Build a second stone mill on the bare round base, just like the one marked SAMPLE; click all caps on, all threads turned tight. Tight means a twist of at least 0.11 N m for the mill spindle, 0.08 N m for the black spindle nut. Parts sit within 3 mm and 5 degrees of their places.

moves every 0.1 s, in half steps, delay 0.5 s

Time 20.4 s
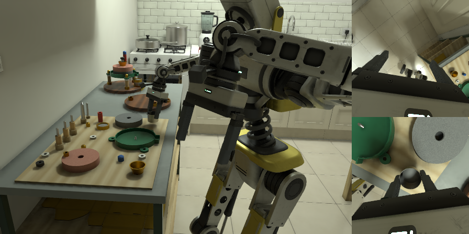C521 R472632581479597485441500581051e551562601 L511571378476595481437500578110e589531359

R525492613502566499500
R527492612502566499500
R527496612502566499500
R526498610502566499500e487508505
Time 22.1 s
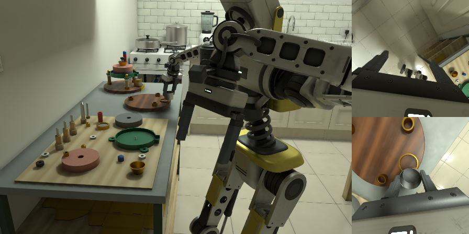C521 R488629653483597519575500566051e551549602 L511571378476595481437500578110e589531359

R494514507
R499514503
R500514500
R500514500501500502500
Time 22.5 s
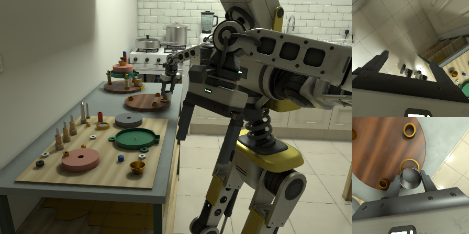C521 R484630657483597519575500566051e545551604 L511571378476595481437500578110e589531359

R500510500
hold
R502506499
hold
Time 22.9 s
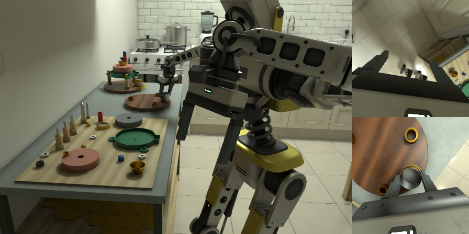C521 R483633658483597520575500566051e543553604 L511571378476595481437500578110e589531359

hold
R502506499499500498513
Re500508500
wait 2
R500488500
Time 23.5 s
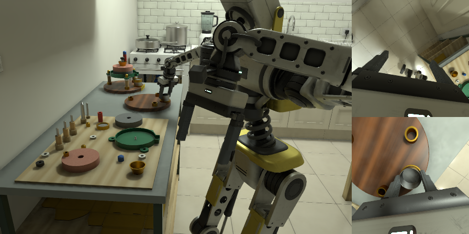C521 R483634658482596520575500566051e543554604 L511571378476595481437500578110e589531359

R500470500
R499458496
R494456490
R478464472500500500511
